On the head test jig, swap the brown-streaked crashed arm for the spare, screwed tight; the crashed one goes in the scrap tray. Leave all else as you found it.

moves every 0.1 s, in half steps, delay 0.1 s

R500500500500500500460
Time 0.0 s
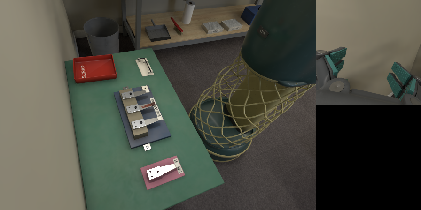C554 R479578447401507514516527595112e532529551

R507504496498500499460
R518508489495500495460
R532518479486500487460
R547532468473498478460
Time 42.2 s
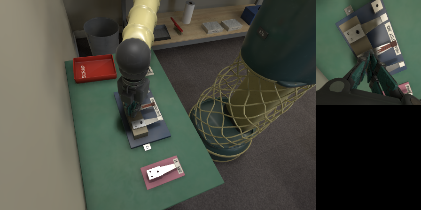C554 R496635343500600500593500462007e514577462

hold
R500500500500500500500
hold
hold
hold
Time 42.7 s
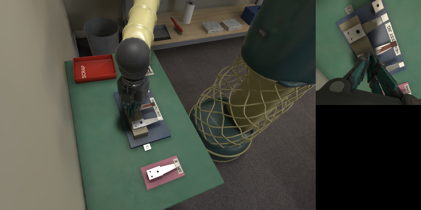C554 R496635343500600500593500464007e514578463

hold
R500500500500500500507
hold
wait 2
R500498500500520500500
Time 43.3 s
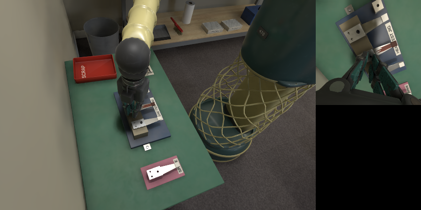C554 R496635343500600500593500464014e514578463

R495496504500556500500
R489496507500584500500
R490498509500598500500e496502509
R493498512500602500500e497504511
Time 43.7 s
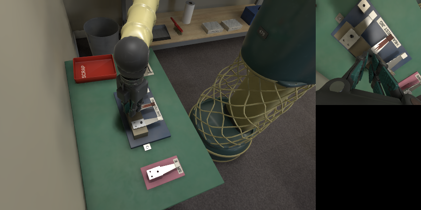C554 R495635344500600500574500432014e514577463

R495500514500602500500e495502514
R496498516500604500500e496500516
R500500515500602500500e496502516
R504500514499600498500e495500514
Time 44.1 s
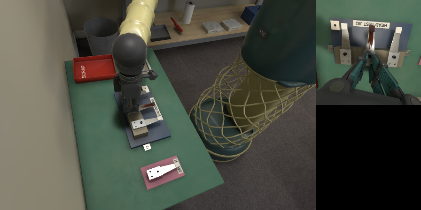C554 R494635346500600500515500401014e513577466

R508500512499598498500e495500514
R508498512500598500500e495500514
R509500510500600500500e497500511
R512500507500600500500e496500509
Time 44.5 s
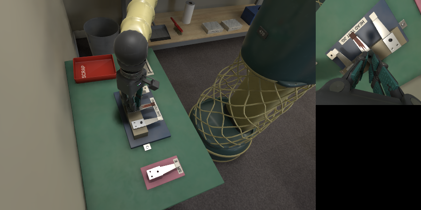C554 R495635350500600499436500423014e512577469

R514500506499600498500e498502507
R514500505499598498500e497500505
R515500500500598500500e499500502
R514500498502600499500e499500498
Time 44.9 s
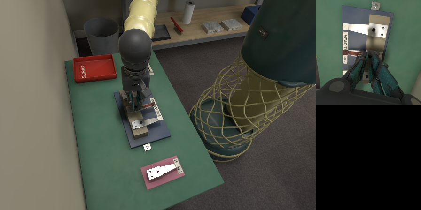C554 R497635351501600499401500488014e512577471

R514500496499600498500e500502494
R512500492500598500500e499500496
R512500491500598500500e502500491
R511500489500598500500e501500489
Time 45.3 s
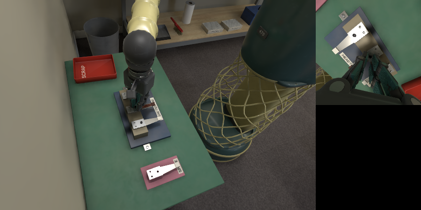C554 R500635350500600499419501559014e512578471

R509500487500600500500e501502489
R506500486500600500500e500502485
R503500487500600500500e502500485
R500502485500602500500e504500484
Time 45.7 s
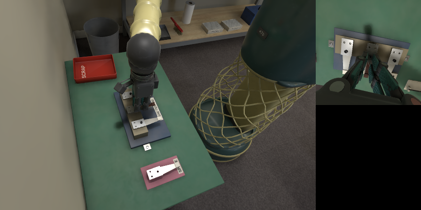C554 R502635348500600499481501598014e513578468

R496500486500602500500e504500482
R494500487500598500500e503500487
R495500491500576500492e501502489
R496500495500536500500
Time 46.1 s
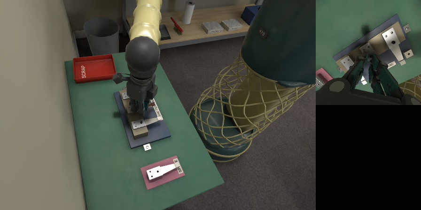C554 R501635345500600499554501584014e513578465

hold
R499500498498500501500
hold
hold
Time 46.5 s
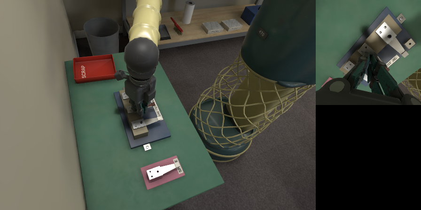C554 R501635344500600500567500574007e514578464

R502500501500476500500
R504500507500434500500
R505500511500404500500
R503500512498396501500
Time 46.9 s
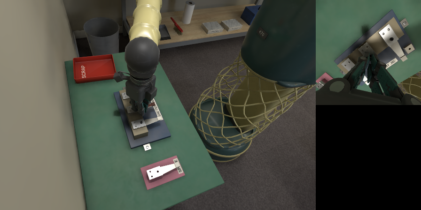C554 R502635345500600500549500587007e513578465

R499500513498394501500e494504516
R497500511500396500500e497504513
R495500512500398500500e497500513
R492500508499398502500e495498512
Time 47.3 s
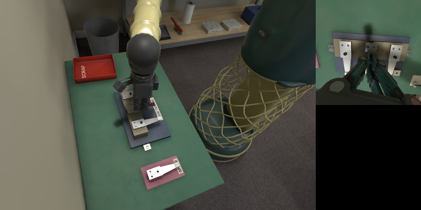C554 R502635348501600499475501597007e513578469

R489500507499398502500e498500507
R487498506500398500500e499500504
R486498504500398500500e499498504
R485498500499398502500e499498502
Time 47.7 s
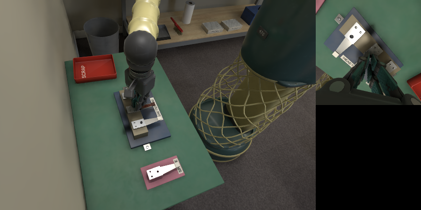C554 R500635351501600499416501554007e512578471

R485498498499398502500
R486498495498398501500
R487498491498398501500
R487498489499398502500e500502494
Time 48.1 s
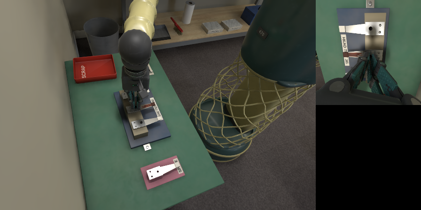C554 R497635352501600500402501482007e512577471

R491498488499398502500e501502489
R492498486498400501500e503502487
R494498485498400501500e503500487
R495498483498398501500e503500487
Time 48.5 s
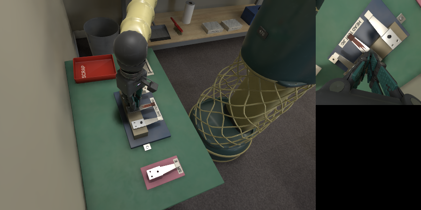C554 R494635350501600500440501420007e513577469

R499498482498398501500e503500487
R502498483498396501500e503500487
R504498482498394501500e503500487
R508496483498394501500e503500487
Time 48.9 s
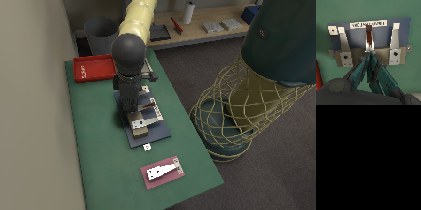C554 R493635347500600500512500401007e513577465

R510496485498396501500e501500489
R511496487498398499500
R512500491499404498500
R509498494500436500500
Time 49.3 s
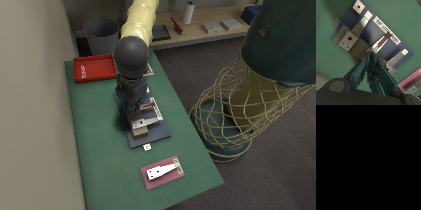C554 R495635344500600500578500438007e514577463

R505496496500474500500
R502496499
hold
hold
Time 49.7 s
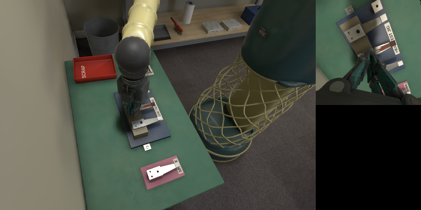C554 R496634343500600500593500463007e514577462

hold
R500496500
R500490500
R500486500
R502484499
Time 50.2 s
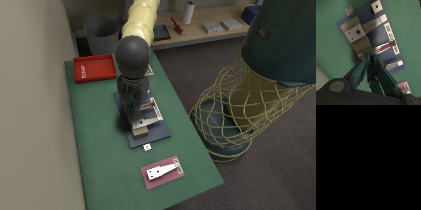C554 R496633343501600500593499463007e514576462

R502480499
R501476502500504500500
R502470514500524500500
R505466528500546500500e493490527
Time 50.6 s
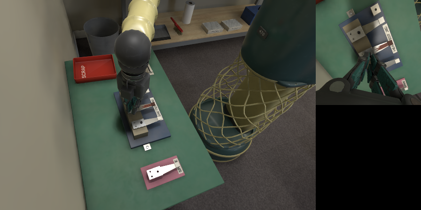C554 R496630343500600500593500463007e514574462

R508472545500568500500
R509482558500586500500
R510492561500594500500
R510500561499596498500
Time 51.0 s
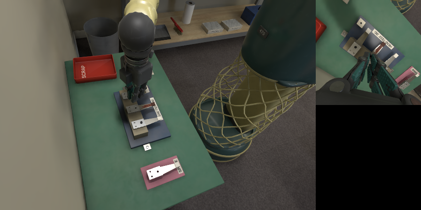C554 R498623352500600499564500423007e512571472

R512506559501596498500e492508562
R509508558501596498500
R509514556501598498500
R509520558501598498500
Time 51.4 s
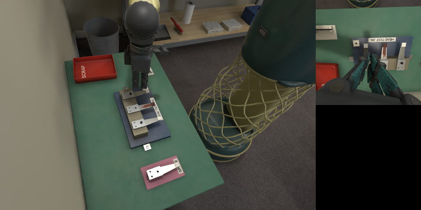C554 R500624365500600499497499400007e510571485

R511528555500594500500e498514554
R510536551500586500500e498522552
R507544542501570498500e496524540
R504544530499552498500e498518530
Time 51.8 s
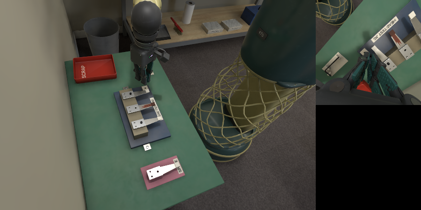C554 R502630377500600499433499426007e510574498

R506542515502528499500e500522516
R502524506
R502512501500500500500
hold
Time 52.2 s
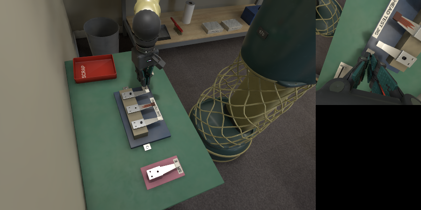C554 R503638381501600499417500444007e510578502

R500500500
hold
hold
R501502502
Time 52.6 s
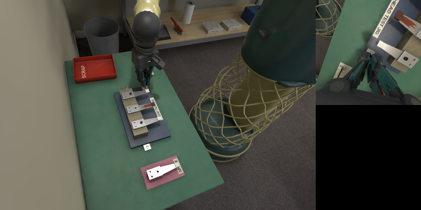C554 R503639382500600499417500444007e510578502

R499504502
R499506502502500501500
R500504500
R501504498500500500500
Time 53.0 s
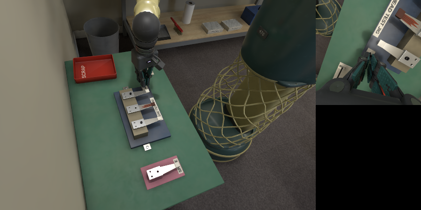C554 R502640382500600500417500444007e510578502

R500504500
R501506502
R500506500
R500506500
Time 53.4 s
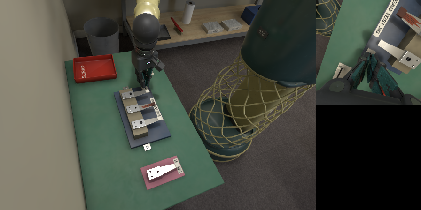C554 R502641382500600500417500444007e510579502

R500506500
R500506500
hold
hold
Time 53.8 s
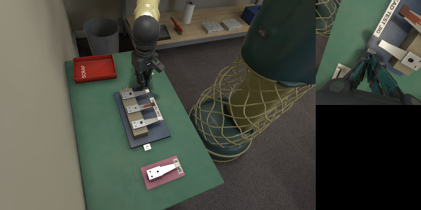C554 R502642382500600500417500444007e510579502

R502500499
hold
hold
R499500498500500500507
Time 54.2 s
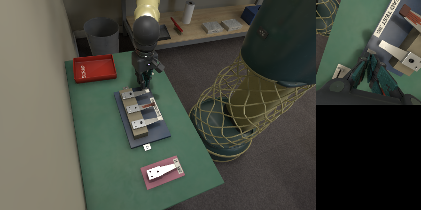C554 R503643382500600500417500444007e510579502

hold
hold
hold
hold
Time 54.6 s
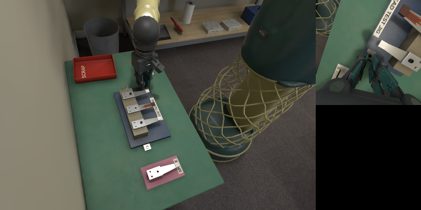C554 R502643382500600500417500444014e510579502

hold
hold
R500498500
R500494500
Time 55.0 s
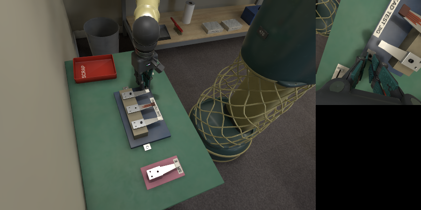C554 R502643382500600500417500444014e510579502

R500490500
R502482499
R502476499
R500468500
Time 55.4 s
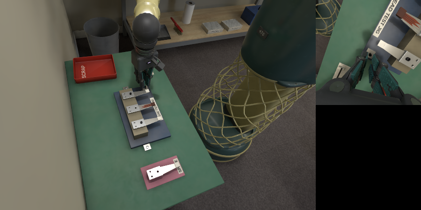C554 R502640382500600500417500444014e510578502

R500462500499504502529
R499456490495522512500e501478502
R497454480489544522500e501478502
R494458464479564529500e500480494
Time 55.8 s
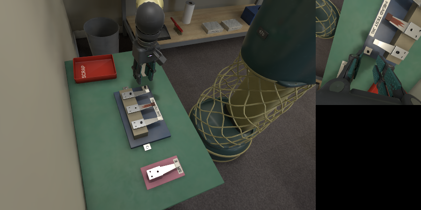C554 R502631381494600497411493454044e510574503

R494466454472576533500e500496484
R492476448463578533500e499514480
R490484447457578532500e499518473
R490488447450576530500e499524473
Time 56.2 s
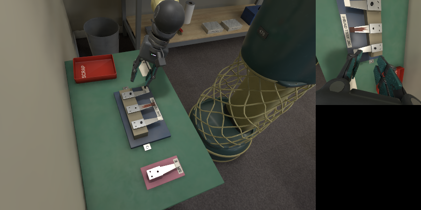C554 R500624371466593486406468512043e510573500

R494492446443572528500
R491494442436570526500
R491500438430566523500e504574460
R491508438431558521500
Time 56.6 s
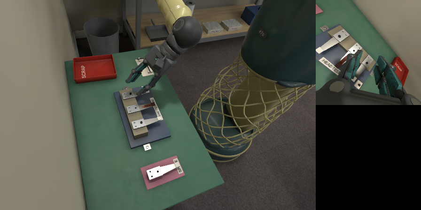C554 R498622359439575475436472572043e510579493

R493518444440544516500
R494522456456530512500
R497524472477514508500
R499520488
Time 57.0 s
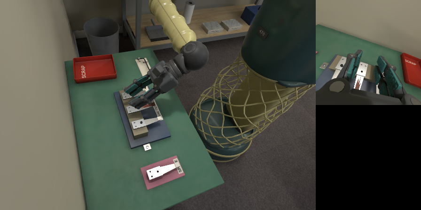C554 R496626348424558469462500593043e512595483

hold
R500502500
hold
hold
R499510498500502500500
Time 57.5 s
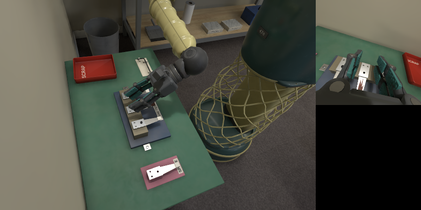C554 R496628347423556469463500593043e512597482

R499518498
R499522498
R500520500
R502518501
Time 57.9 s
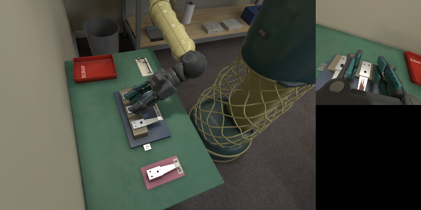C554 R496632347423556470463500593043e512599481

R502514499
hold
R500502500
R500500500499500498460
